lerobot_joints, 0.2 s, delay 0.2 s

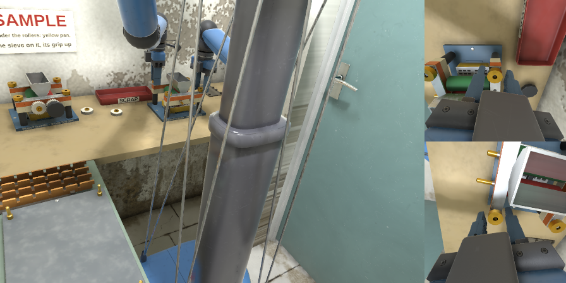R joints -2 -1 106 0 -105 -110, 425 -203 118, 0 0 -100, 93 37 0, 37. L joints -30 33 58 0 -91 110, 549 -60 119, 0 0 -100, 98 -18 -1, 37. Torso joints 797. Base. Camera -563 411 572, 70 -50 -51, -52 -85 12
{"right_j1.pos": -2.0, "right_j2.pos": -1.3, "right_j3.pos": 105.8, "right_j4.pos": 0.1, "right_j5.pos": -104.5, "right_j6.pos": -109.9, "right_grip.pos": 39, "left_j1.pos": -30.4, "left_j2.pos": 32.6, "left_j3.pos": 58.0, "left_j4.pos": 0.0, "left_j5.pos": -90.9, "left_j6.pos": 110.0, "left_grip.pos": 40, "t1.pos": 797.3, "forward.pos": 0.0, "left.pos": 0.0, "turn_left.pos": 0.0}

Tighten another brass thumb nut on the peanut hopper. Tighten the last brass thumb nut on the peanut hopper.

{"right_j1.pos": -2.1, "right_j2.pos": -1.2, "right_j3.pos": 105.8, "right_j4.pos": 0.1, "right_j5.pos": -104.7, "right_j6.pos": -132.7, "right_grip.pos": 24, "left_j1.pos": -30.3, "left_j2.pos": 32.6, "left_j3.pos": 57.9, "left_j4.pos": 0.1, "left_j5.pos": -90.8, "left_j6.pos": 132.7, "left_grip.pos": 23, "t1.pos": 797.2, "forward.pos": 0.0, "left.pos": -0.1, "turn_left.pos": 0.0}
